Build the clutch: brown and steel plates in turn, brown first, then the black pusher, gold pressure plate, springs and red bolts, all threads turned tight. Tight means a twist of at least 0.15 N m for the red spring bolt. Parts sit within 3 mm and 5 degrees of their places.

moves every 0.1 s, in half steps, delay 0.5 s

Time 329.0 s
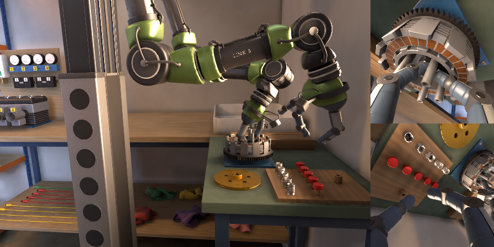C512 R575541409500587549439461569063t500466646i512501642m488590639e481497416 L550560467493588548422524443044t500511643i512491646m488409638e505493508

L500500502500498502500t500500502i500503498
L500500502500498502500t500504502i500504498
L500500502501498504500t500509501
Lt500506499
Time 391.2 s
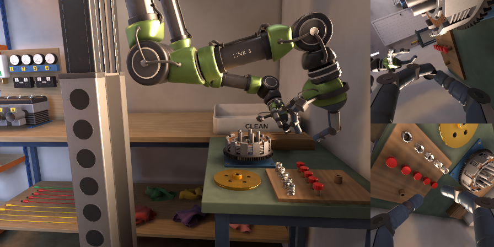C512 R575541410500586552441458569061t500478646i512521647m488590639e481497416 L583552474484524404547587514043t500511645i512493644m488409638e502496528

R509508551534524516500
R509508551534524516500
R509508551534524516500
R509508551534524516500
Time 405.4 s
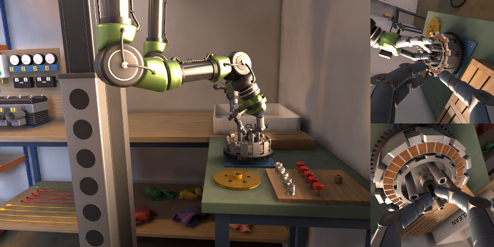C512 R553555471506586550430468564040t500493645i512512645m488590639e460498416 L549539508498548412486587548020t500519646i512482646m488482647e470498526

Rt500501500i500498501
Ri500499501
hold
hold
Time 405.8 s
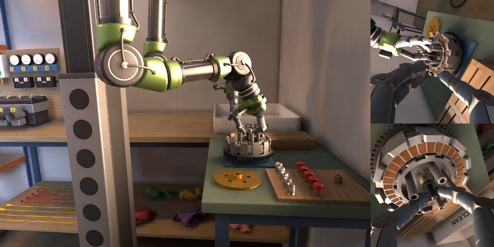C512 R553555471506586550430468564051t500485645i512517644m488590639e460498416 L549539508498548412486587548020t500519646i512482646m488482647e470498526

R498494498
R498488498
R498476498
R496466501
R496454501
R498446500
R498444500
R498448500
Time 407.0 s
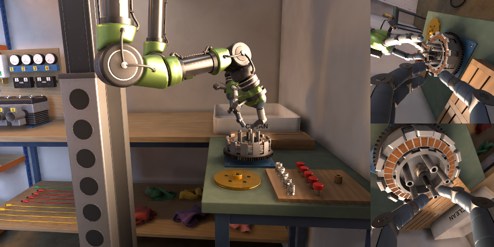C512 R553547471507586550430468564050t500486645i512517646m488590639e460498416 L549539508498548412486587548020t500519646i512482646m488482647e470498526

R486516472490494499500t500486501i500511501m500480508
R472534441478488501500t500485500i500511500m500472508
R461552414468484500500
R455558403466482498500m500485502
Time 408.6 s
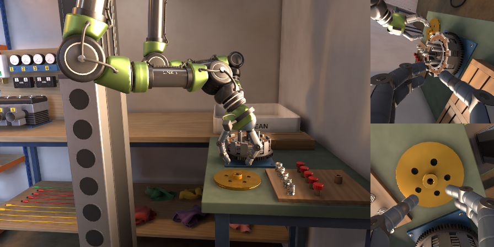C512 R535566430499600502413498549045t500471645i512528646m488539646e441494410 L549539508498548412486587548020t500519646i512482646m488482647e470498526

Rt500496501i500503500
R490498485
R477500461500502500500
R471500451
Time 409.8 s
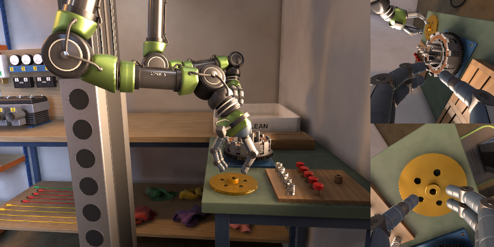C512 R530567421500600500413500549040t500471645i512528646m488528647e433492412 L549539508498548412486587548020t500519646i512482646m488482647e470498526

hold
R500516500502500502500t500505500i500496500m500495500
R502530500504500503500
R502538500t500505500i500496500m500495500
R500532500502500504500t500505500i500496500m500495500
R500520500t500505500i500496500m500495500
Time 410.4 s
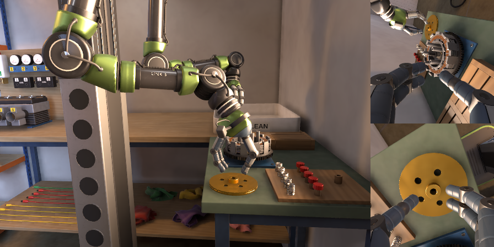C512 R531567421500600500413500549040t500471645i512528646m488528647e434492412 L549539508498548412486587548020t500519646i512482646m488482647e470498526

Rt500505500i500496500m500495500
Rt500505500i500496500m500495500
Rt500505500i500501500m500499499
R498504498t500505500
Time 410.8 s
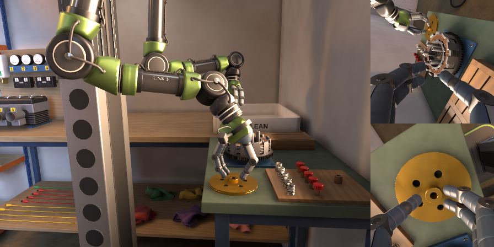C512 R531571421498600502413497549031t500476645i512525646m488524647e435493413 L549539508498548412486587548020t500519646i512482646m488482647e470498526

R498508498t500503499i500497500m500496499
Rt500510496i500490498m500488497
R496506501t500516492i500483495m500481494
R496496501t500518491i500483494m500480493
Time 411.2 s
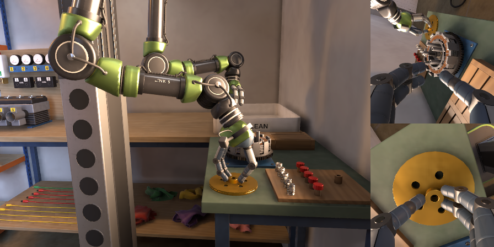C512 R531574421497600502413496549022t500481645i512521646m488520647e436493413 L549539508498548412486587548020t500519646i512482646m488482647e470498526

R496482501
R498466500t500518492
R501454504
R509442523504504498500
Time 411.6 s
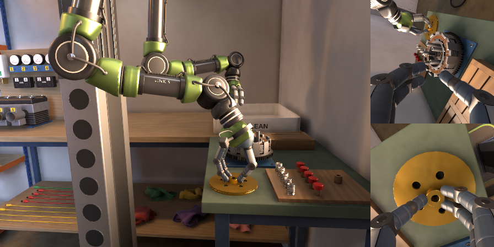C512 R531574421497600502413497549017t500485645i512520646m488519647e436493413 L549539508498548412486587548020t500519646i512482646m488482647e470498526

R520434546508508497500
R529426567510512497500
R534422578510514497500
R537422586508516497500
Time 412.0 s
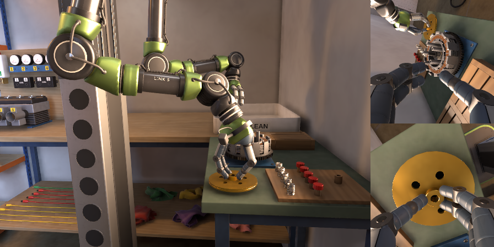C512 R531571421497600502413496549016t500485644i512519646m488518646e435493413 L549539508498548412486587548020t500519646i512482646m488482647e470498526

R540424592508516499500
R541436600504516501500
R544450605501516504500
R545470611495514505500
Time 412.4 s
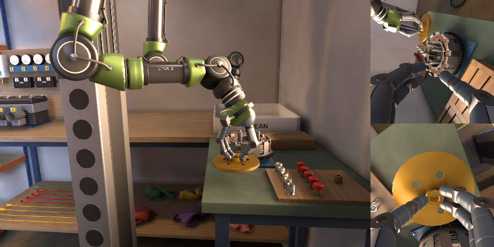C512 R534561428499600505415496552016t500485644i512519646m488518647e437493411 L549539508498548412486587548020t500519646i512482646m488482647e470498526

R547486613493514505500
R544500607493510505500
R538508594493508505500
R524508561494506503500
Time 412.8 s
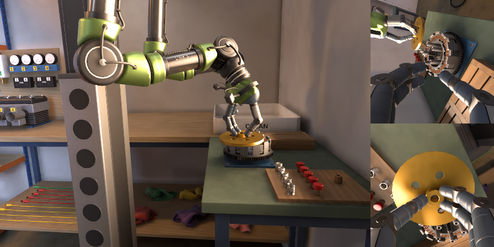C512 R542547446500600509421495561016t500485644i512519646m488518647e450496410 L549539508498548412486587548020t500519646i512482646m488482647e470498526

R510502529
hold
hold
hold
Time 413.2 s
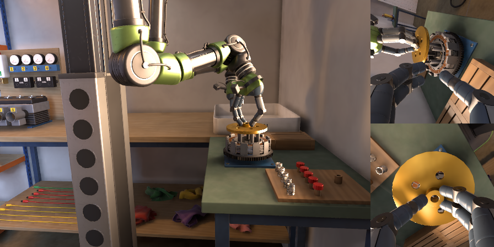C512 R549545463498600505426495567016t500485644i512519646m488518647e469498420 L550539508498548412486587548020t500519646i512482646m488482647e470498526

hold
hold
R500502500500498500500
R498506500502496500500
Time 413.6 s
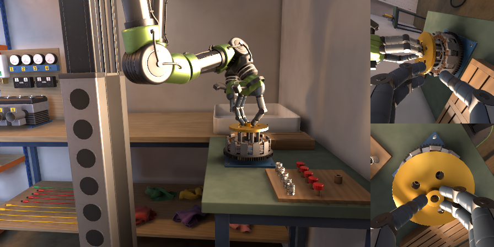C512 R553546471497600502428496569016t500485644i512519646m488518647e475498426 L549539508498548412486587548020t500519646i512482646m488482647e470498526

R498510500502494500500
R496512499
R498512498
R498512498
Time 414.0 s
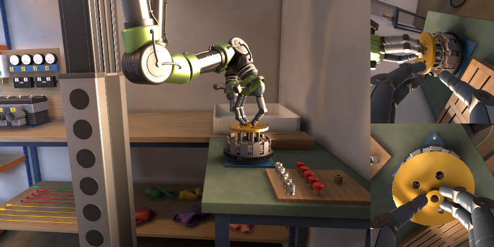C512 R553546471497600503427496569016t500485644i512519646m488518647e475498426 L549539508498548412486587548020t500519646i512482646m488482647e470498526

R498512498
R498512498
R498512498
R498512500
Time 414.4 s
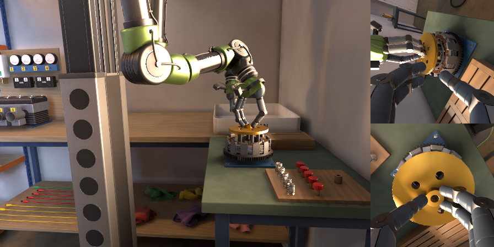C512 R553548471497600503426495567016t500485644i512519646m488518647e475498426 L549539508498548412486587548020t500519646i512482646m488482647e470498526

R498512498
R498512500i500484493
R498510498
R498510500
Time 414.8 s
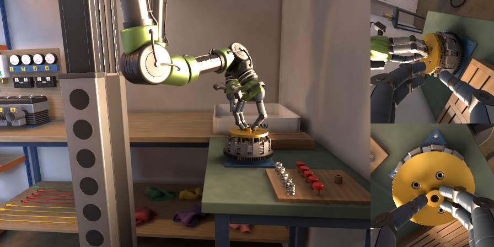C512 R553550471497600503426495567016t500485644i512519646m488518647e475498426 L549539508498548412486587548020t500519646i512482646m488482647e470498526

R498510498
R498508498
hold
hold
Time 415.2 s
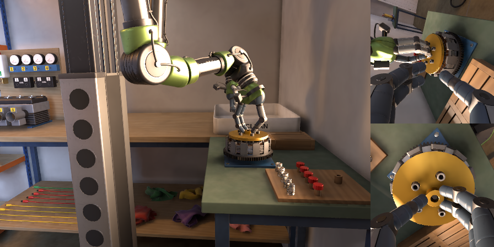C512 R553553471497600503426495567016t500485644i512519646m488518646e475498426 L549539508498548412486587548020t500519646i512482646m488482647e470498526

hold
hold
hold
hold
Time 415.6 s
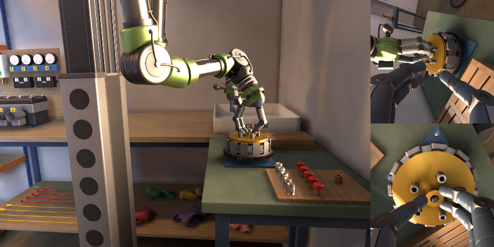C512 R553555471497600503426496567016t500485644i512518646m488518646e475498426 L549539508498548412486587548020t500519646i512482646m488482647e470498526

hold
Rt500510497i500491497m500490497
Rt500501500i500499500m500499500
R498494498t500499500i500501500m500501500
R498488498t500498499i500503500m500503500
R498468498t500497499i500503499m500503499
R499452494t500495500i500504500m500504500
R509456473t500494501i500502500m500504500
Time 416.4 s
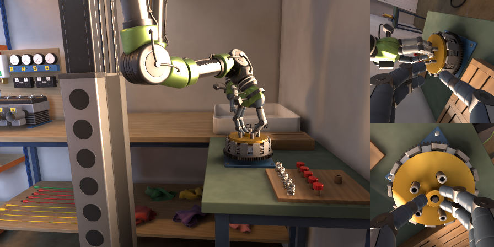C512 R553555471497600503426496567017t500484645i512519646m488518647e475498425 L549539508498548412486587548020t500519646i512482646m488482647e470498526

R521470445i500501501
R532486419500502500500t500497501
R538496406500504498500
R538512402500506498500t500499500
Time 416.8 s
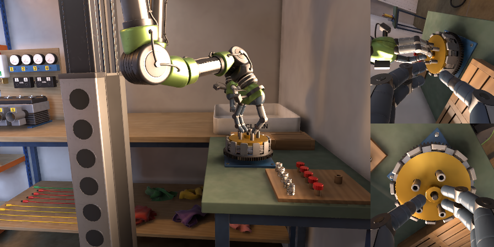C512 R553552471497600503426496567023t500481644i512522646m488521646e475498425 L549539508498548412486587548020t500519646i512482646m488482647e470498526

R534530405498508496500t500499500
R529552414496508497500
R526568422494508497500
R522574435494508497500
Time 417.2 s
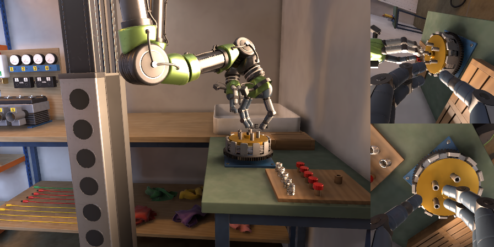C512 R557547461497600504426495567030t500476645i512524647m488524647e474498424 L549539508498548412486587548020t500519646i512482646m488482647e470498526

R519568447496506497500
R510546468
hold
R499504496498500498500
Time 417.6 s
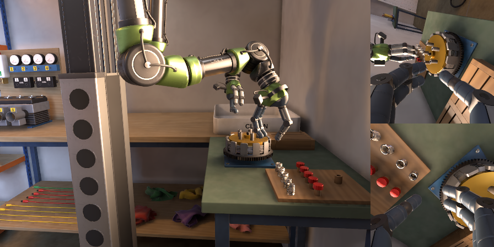C512 R563553445498600503429497570031t500475645i512523647m488524647e472498422 L549539508498548412486587548020t500519646i512482646m488482647e470498526

hold
hold
R498512500t500504500i500496500m500495500
R500526500t500505500i500495500
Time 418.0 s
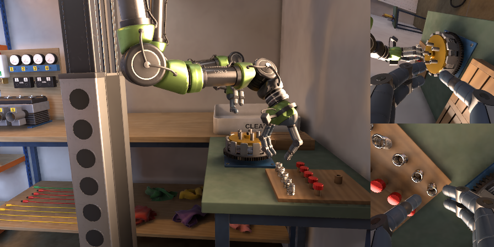C512 R566564437499600501431499573031t500475645i512523647m488524647e473498421 L549539508498548412486587548020t500519646i512482646m488482647e470498526

R500534500i500495500m500495500
R500530500t500505500i500495500m500495500
Rt500505500i500495500m500495500
Rt500505500i500495500m500495500
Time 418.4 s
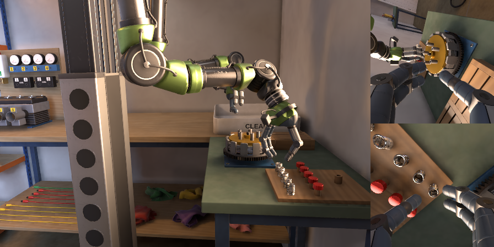C512 R567564436500600500431500573031t500475645i512523647m488524647e473498421 L549539508498548412486587548020t500519646i512482646m488482647e470498526

R498500500t500505500i500495500m500495500
Rt500505500i500495500m500495500
Rt500499500i500494500m500497500
R498496498t500503499i500497499m500497499
